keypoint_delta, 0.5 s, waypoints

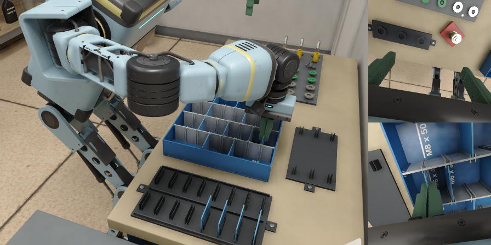R 209 570 705, -1 100 0, -93 -1 36, 1. L 229 386 1161, -1 100 0, -34 0 -94, 110. Base. Camera 631, 0 60 80, 100 0 0

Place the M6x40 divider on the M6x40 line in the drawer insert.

R501512500494501501502501498 L499500500502500498502500498 B501500500
